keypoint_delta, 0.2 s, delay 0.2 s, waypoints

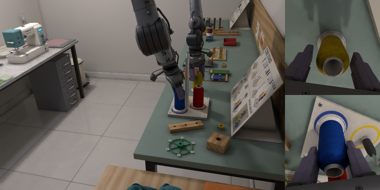R 135 585 1095, 27 96 8, -28 0 96, 49. L 266 607 1325, 9 99 -12, -78 0 -63, 66. Base. Camera 688, -3 47 88, 100 7 0

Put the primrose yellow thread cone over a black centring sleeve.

R499507500503500487497500512 L500501500519501514482501484 B500500500
